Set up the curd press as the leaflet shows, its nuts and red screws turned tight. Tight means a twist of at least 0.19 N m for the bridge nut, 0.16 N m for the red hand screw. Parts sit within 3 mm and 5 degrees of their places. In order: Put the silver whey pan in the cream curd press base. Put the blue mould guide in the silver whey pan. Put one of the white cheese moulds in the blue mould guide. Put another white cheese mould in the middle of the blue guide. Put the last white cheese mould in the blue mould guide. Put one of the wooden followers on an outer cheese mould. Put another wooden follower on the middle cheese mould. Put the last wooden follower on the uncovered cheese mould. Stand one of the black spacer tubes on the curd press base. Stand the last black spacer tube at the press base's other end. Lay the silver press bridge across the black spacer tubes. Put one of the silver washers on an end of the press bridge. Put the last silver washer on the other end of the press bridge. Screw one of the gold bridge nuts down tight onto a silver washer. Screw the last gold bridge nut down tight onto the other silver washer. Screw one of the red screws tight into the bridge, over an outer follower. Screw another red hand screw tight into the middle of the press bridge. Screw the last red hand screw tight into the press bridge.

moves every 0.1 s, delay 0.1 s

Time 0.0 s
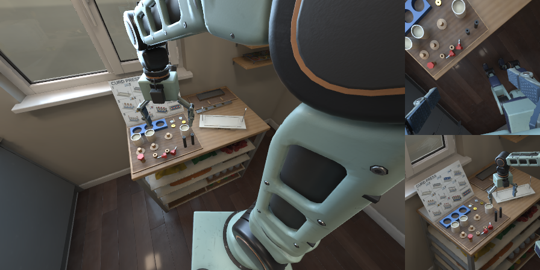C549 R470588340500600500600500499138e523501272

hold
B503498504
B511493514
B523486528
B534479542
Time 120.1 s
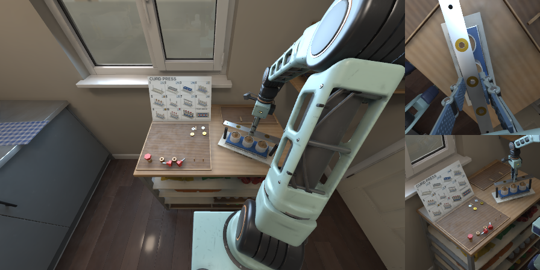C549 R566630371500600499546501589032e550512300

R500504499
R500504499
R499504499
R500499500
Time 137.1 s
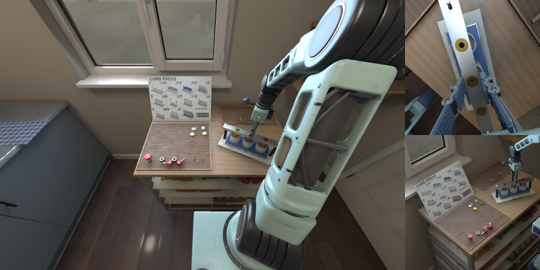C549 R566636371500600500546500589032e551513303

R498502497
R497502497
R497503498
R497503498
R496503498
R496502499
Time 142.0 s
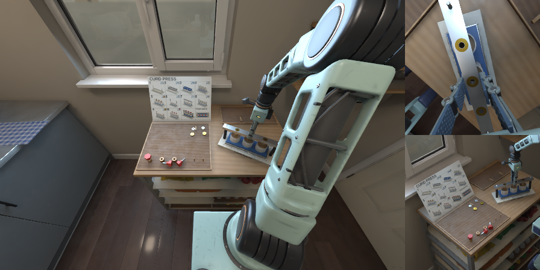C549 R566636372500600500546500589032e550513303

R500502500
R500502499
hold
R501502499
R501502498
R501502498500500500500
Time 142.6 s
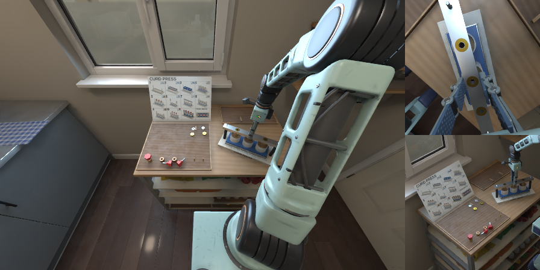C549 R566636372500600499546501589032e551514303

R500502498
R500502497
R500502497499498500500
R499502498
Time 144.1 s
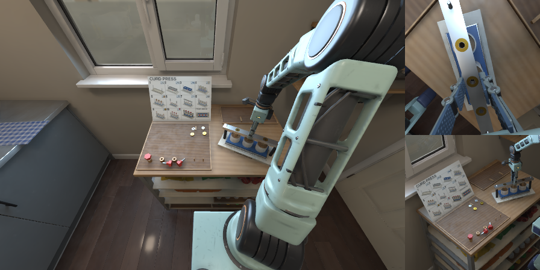C549 R566636371500600500546499589032e550513302

hold
hold
hold
hold
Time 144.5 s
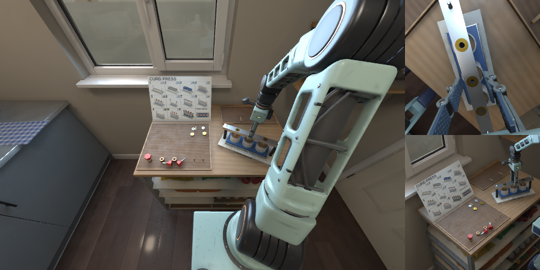C549 R566636371500600500546499589046e550513302

hold
R493492503499502501500
R484484507499505501500
R472478514499508500500
R462478522500511499488
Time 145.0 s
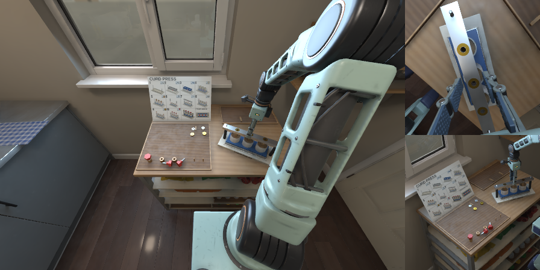C549 R562632373499600500549501587046e549513302

R457483526500513499500
R455489528500514500500
R454496529500515500500
R455503528501514500500
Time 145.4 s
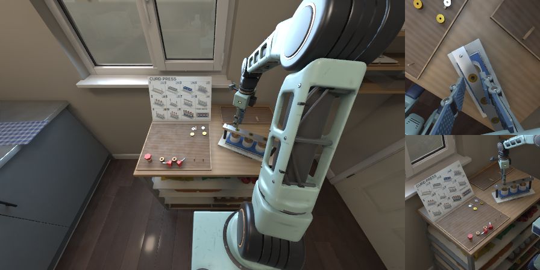C549 R544624384500600500564500577034e541514306

R454510528501514500500
R456516526501515500500
R458523526501515500500
R460528525501514501500
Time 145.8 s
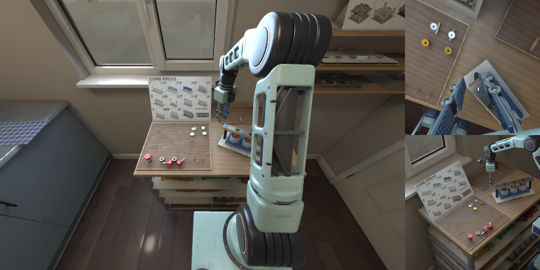C549 R525628395501600499579500561034e533521317

R463533523502513501500
R467536521502513500500
R469537519501512500500
R474536517501511500500
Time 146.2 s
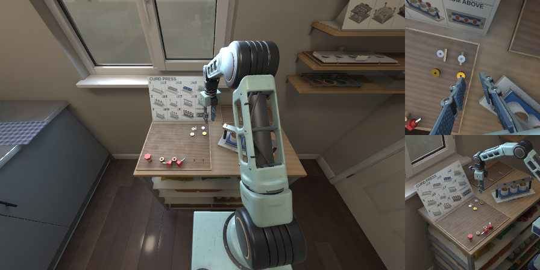C549 R507644407501600500591499541034e521537331

R484529510502507500500
R493520504502503501500
R499510501501501501500
hold
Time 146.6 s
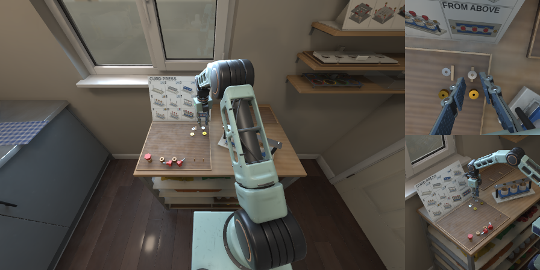C549 R501654410501600501594499533034e518543334

hold
hold
hold
R500508500
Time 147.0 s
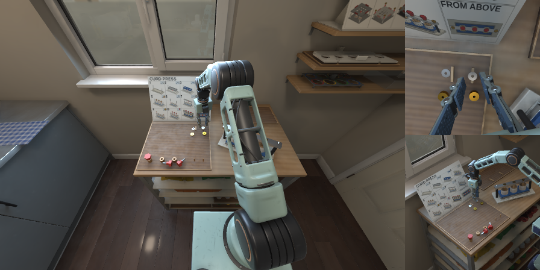C549 R501655410500600501595499533034e518544334

R500515501
R500516501
R501513500
R501507500
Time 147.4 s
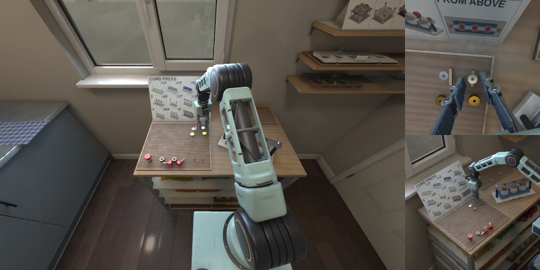C549 R501660411500600501594499533034e518546336

R500502500
hold
R500500500500500500484
hold
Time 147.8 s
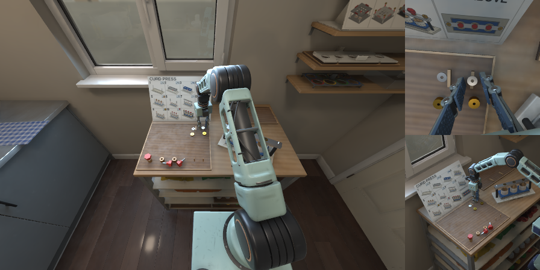C549 R501662411500600501594499533034e518547336

hold
hold
hold
hold
R504488497500499500500
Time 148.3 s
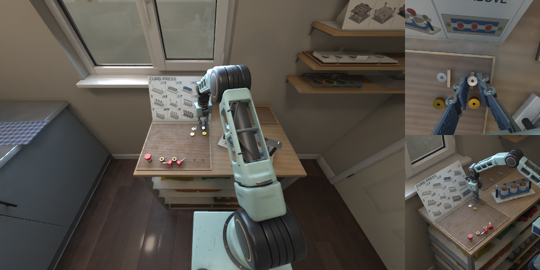C549 R501662411500600501594499533021e518547336

R509475494500497500500
R517463490500494500500
R525458486499492500500
R529455483499491500500
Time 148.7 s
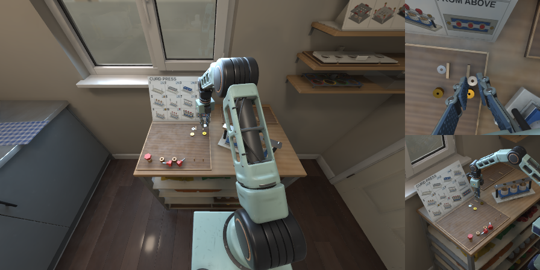C549 R505653408500600502593499537021e521540332

R531457482499491500500
R533460481499490499500
R535464480499490499500
R539468478499490500500
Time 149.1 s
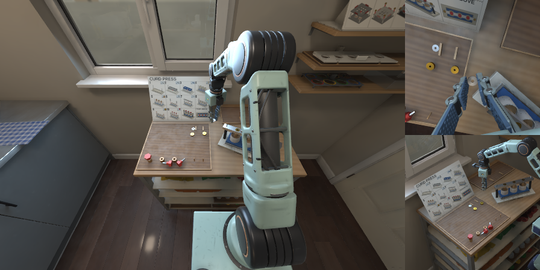C549 R518634401500600502587499550021e529525321

R542472476499490500500
R543478475499490500500
R545482474499490500500
R547487473499490500500
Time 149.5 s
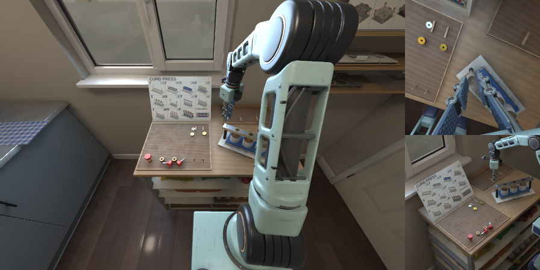C549 R536622390500600502578499562021e537515309

R547491473499490499500
R548495473499490499500
R547497473499490500500
R548500473499490500500
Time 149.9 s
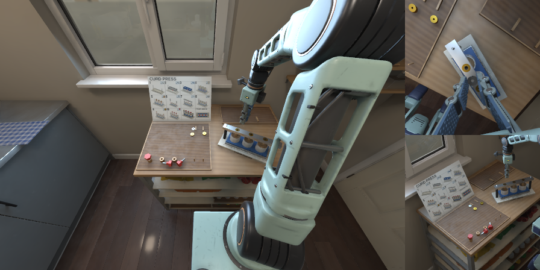C549 R556617378500600502568499574021e544510299

R548502473500490499500
R547505473500491499500
R546507474499492500500
R545509475499493500500
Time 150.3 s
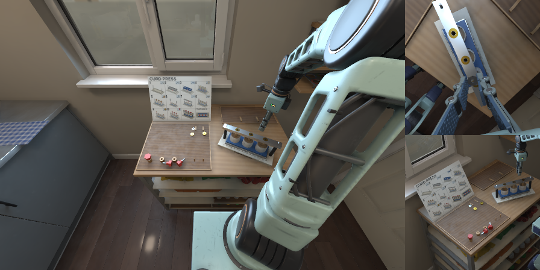C549 R577618367500600502556499583021e550508292

R541511477500493500500
R527513484500495499500
R513514492500497499500
R504509498
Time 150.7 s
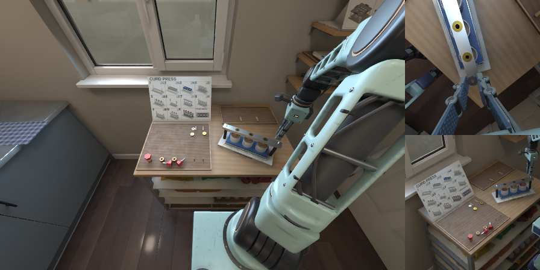C549 R594623357499600501548499588021e556509291

R501503499
hold
hold
hold
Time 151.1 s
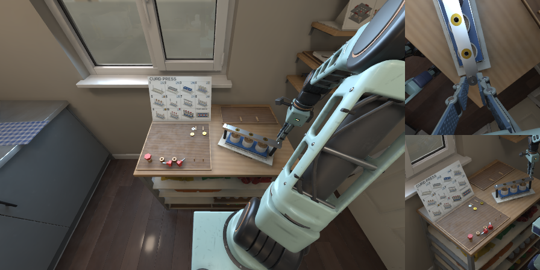C549 R595625356500600501547499588021e557509291

R501502500
R501504500
R502505500
R502505499
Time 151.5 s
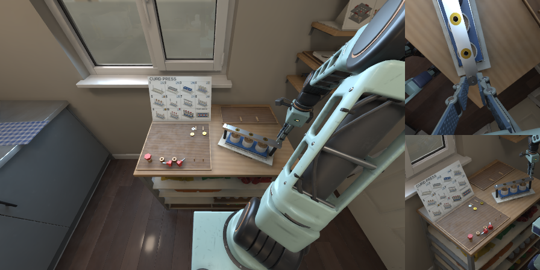C549 R595626356500600501547499588021e557510292

R502505499
R502504499
R502504499
R502505499
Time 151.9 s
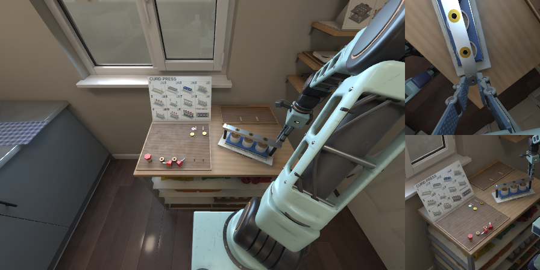C549 R596628356500600501547499588021e558510292

R501505499
R501505500
R500505500
R500505500
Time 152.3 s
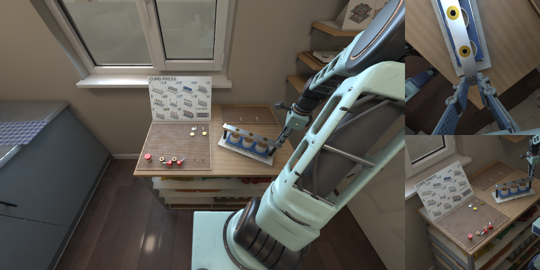C549 R597631356500600501547499588021e559511293

R499506500
R499506500
R499505500
R499505500
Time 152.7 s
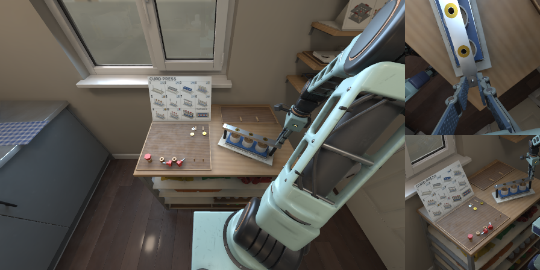C549 R597633356501600501547499588021e559511294

R499506500
R500500500
R499500500
hold
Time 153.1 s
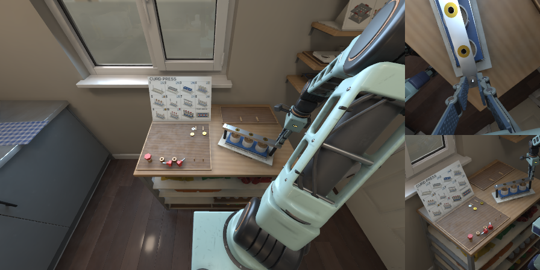C549 R597633356500600501547499588021e559512294

hold
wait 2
R499500500500500500511
hold
hold
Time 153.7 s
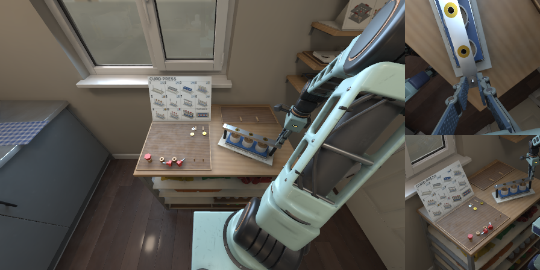C549 R597633356501600501547499588023e559511294

hold
hold
hold
R491495504500498498500
R480491509500496496500
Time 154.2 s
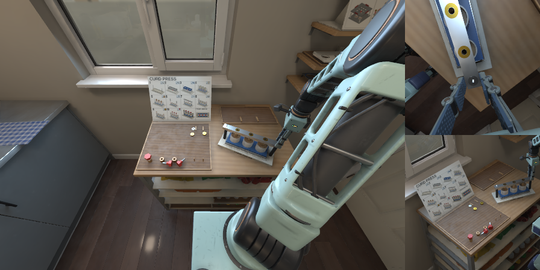C549 R597633356500600501547499588032e559511294

R467489514501493492500
R459490518501491490500
R453490520501490490500
R453492521501490491503
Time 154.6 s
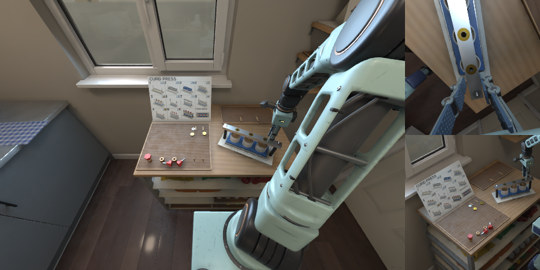C549 R584629361511599503538494592032e550508293

R453493521501491491500
R453494521501491491500
R452495521499489488500
R453496521497488486500
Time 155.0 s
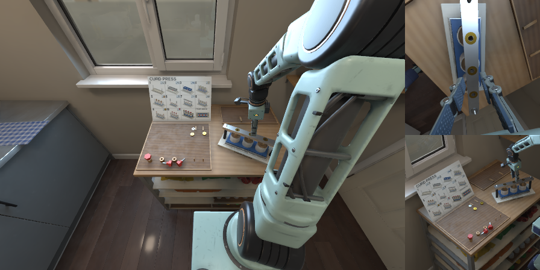C549 R563626370524597507523488597035e540507294

R453498521497489486500
R453499521498489487500
R453500521498489487500
R452500521497490488500
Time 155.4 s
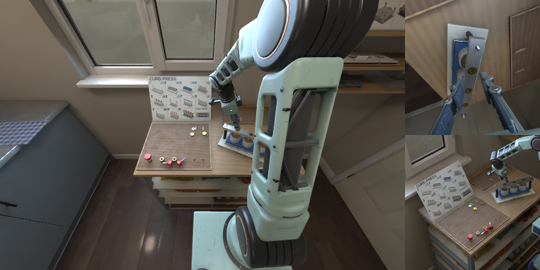C549 R543624379542590508504489599035e529512303

R453503521497490488500
R454506521498489487500
R453509521498488486500
R454512520498489487500
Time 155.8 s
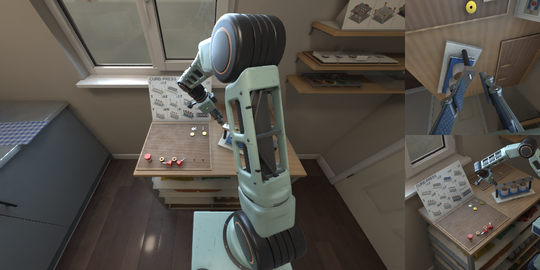C549 R521625389557581512486495599035e514522314

R455517519499493492500
R455521519
R458524519
R460528518
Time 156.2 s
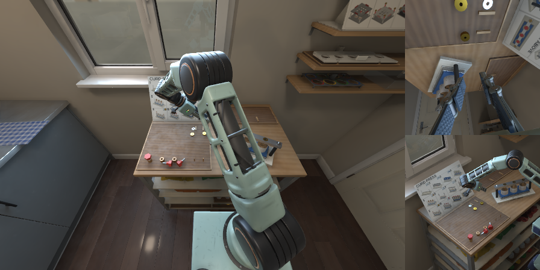C549 R501632397566573516476500597035e500537323

R462531517
R463533516
R466533515
R470531513
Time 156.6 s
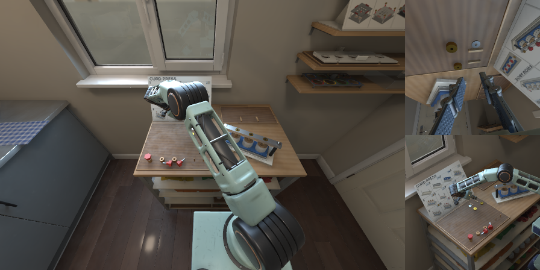C549 R484645405566573516476500597035e488559330

R484525510
R497517507
R503508504
hold
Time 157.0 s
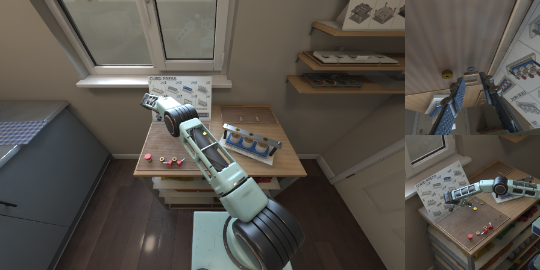C549 R477656409566573516476500597035e483577332

hold
hold
R506506501500500500496
R511511502
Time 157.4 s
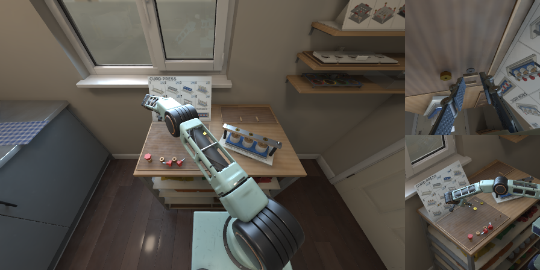C549 R477657409566574517476499597035e483577332

R513513502
R511511502
R507506501
R503502501
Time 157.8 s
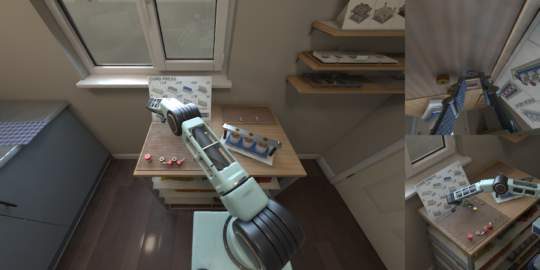C549 R482662410566573517476499597031e485576333

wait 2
R500501500
hold
R500502500
hold
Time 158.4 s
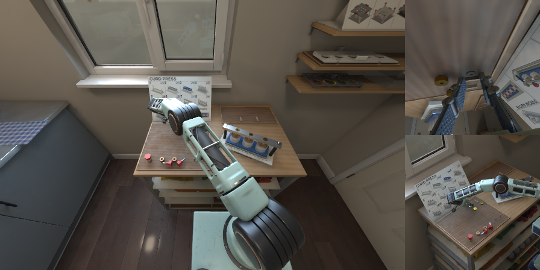C549 R483662410566574517476499597031e485576334

R500503500
hold
hold
hold
R500502500500500500494
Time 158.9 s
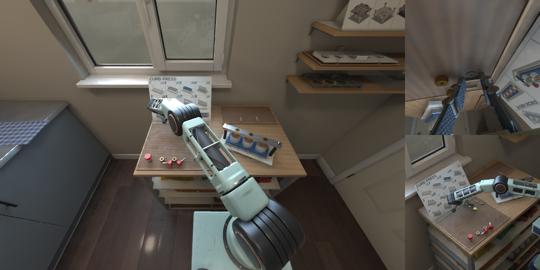C549 R483662410566573517476499597031e485577334

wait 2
R501501501
R501502500
hold
R501502501500500500495
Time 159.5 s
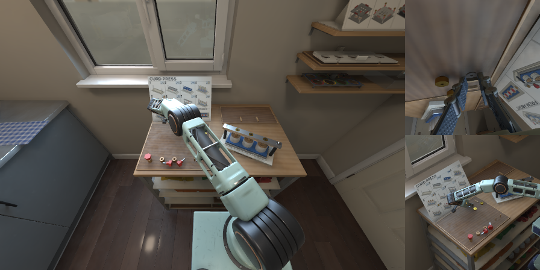C549 R482663410566573517476499597025e485577334

R501503501
hold
hold
hold
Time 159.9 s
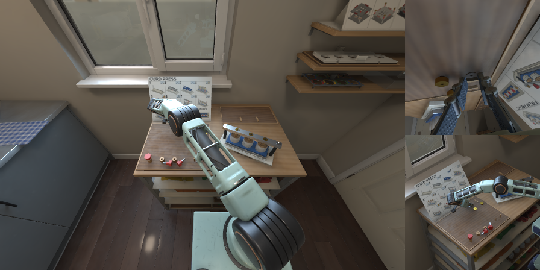C549 R482663410566573517476500597025e485578334

hold
hold
R501502500
hold
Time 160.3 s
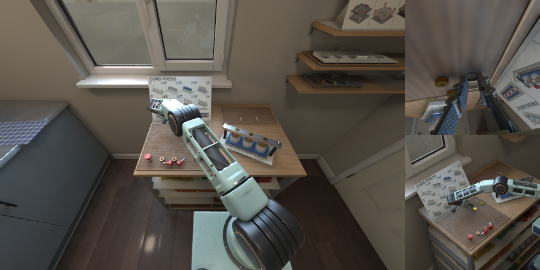C549 R482663410566573517476499597021e485578334

hold
R504490499500501501500
R510480496500502501500
R520469492500505501500
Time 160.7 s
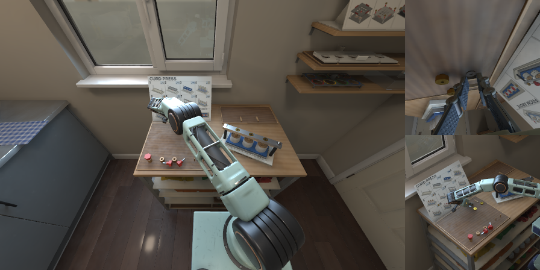C549 R484660409566574516477499597020e486575333

R528466487500507501500
R527471489500507500500
R514486494499504500500
R503498499
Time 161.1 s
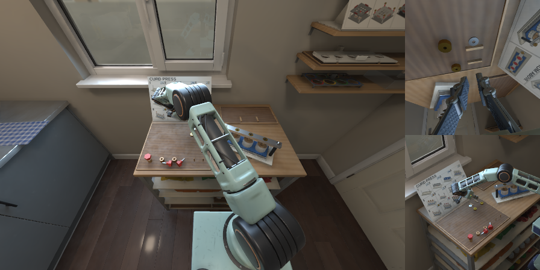C549 R494648405566574511485498599020e492559332

hold
hold
R500500500502506503514
R500501501504513506500
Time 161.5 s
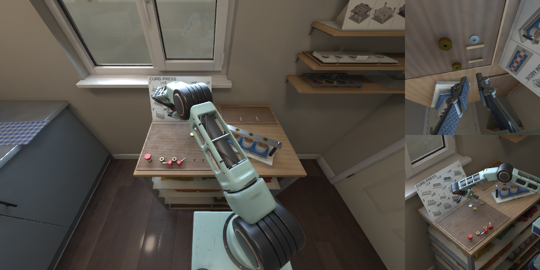C549 R494648405566575510487499599020e493558332

R501502501505519508500
R501502501506523509500
R500502501508526510500
R500503501508527511500
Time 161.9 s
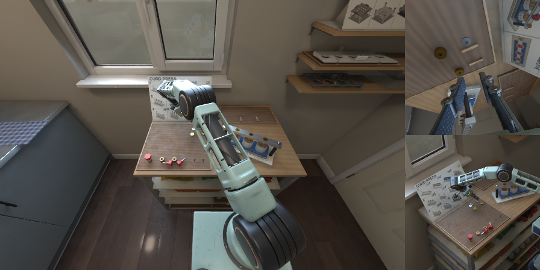C549 R494649405557582498517491598034e496561335

R500502502508527512500
R500502502508527512500
R500501501508527511500
R500502501508527511500
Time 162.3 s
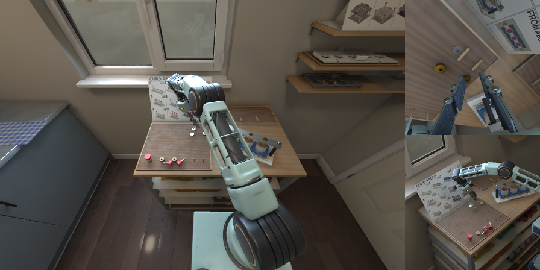C549 R494650406539591489557486581034e502561338

R500502502508526512500
R500502502508527512500
R500502501508528512500
R499502501507527512500
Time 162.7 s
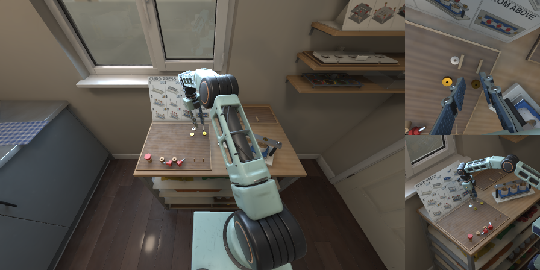C549 R494651407515598489589491545034e513552337

R500501502508527512500
R500501502508527511500
R500501502508527511500
R499502502507527512500
